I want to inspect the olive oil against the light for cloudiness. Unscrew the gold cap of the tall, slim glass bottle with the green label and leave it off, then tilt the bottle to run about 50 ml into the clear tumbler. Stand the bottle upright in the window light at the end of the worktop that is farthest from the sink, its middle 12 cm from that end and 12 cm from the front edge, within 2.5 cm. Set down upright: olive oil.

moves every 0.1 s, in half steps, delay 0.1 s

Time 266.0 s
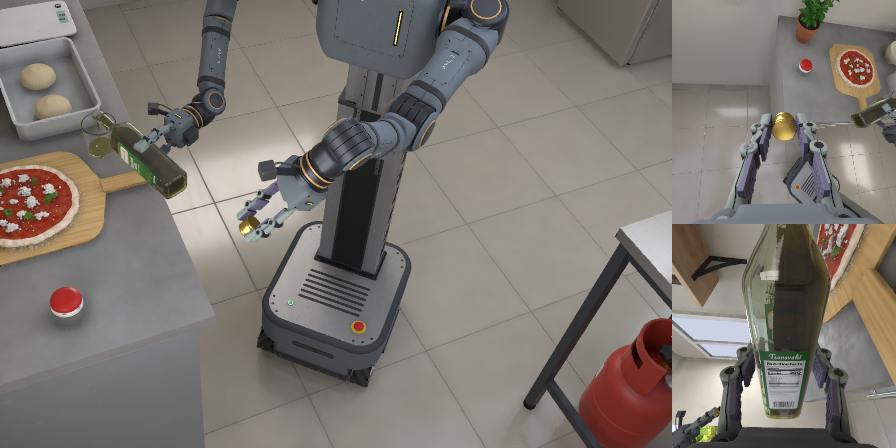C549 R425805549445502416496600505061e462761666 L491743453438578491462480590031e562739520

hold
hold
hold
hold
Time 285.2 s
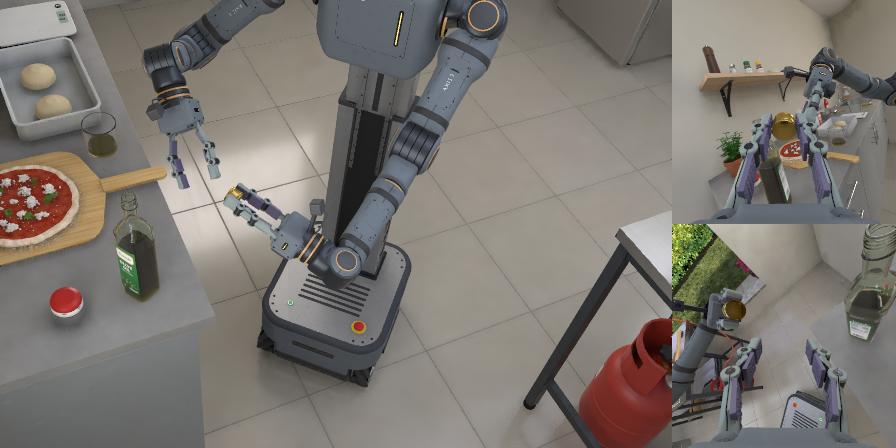C549 R463766502538562432416554502060e448773612 L483762484416466542534526590031e570766531

R545430529510466468500 L513508568489512544500
R541436527509468472500 L515504561490510538500
R532450522505476479500 L515500547493506530500
R524464516503482486500 L512498536494504520500
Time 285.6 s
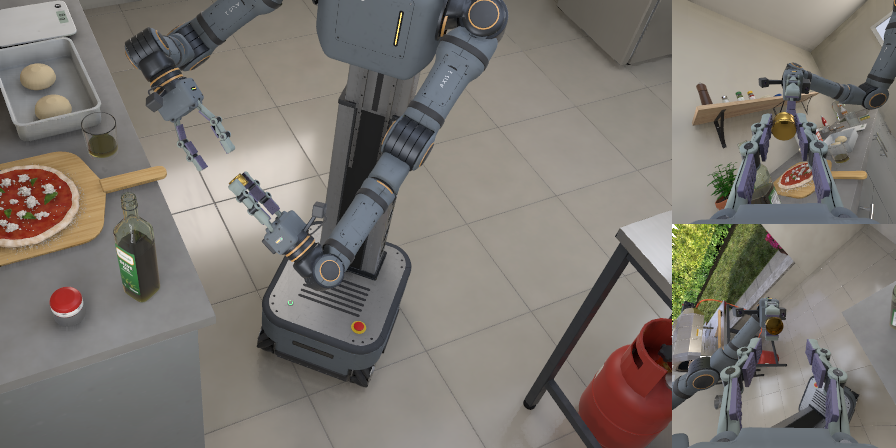C549 R469755507561558445427568491060e445769606 L485764494429449549531540586031e566762530

hold
R508490506501496496500 L508496514499502504500
L507494507
hold
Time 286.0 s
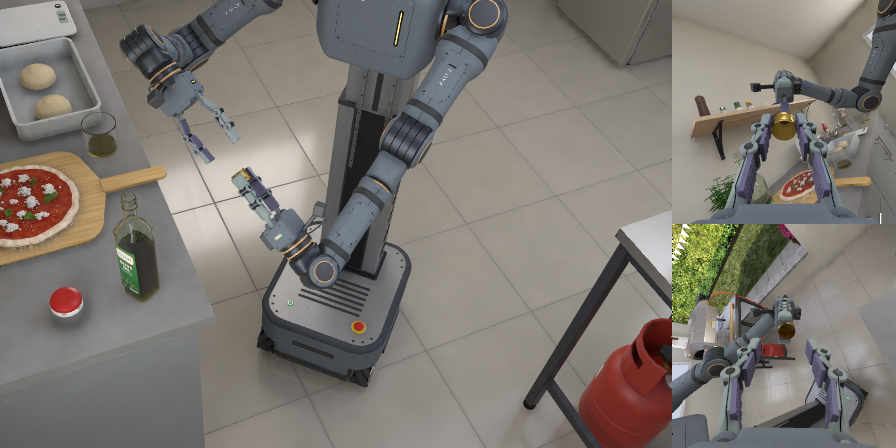C549 R471752508566555449431572488060e445768603 L485764497433445551530543585031e565760530

hold
hold
hold
hold
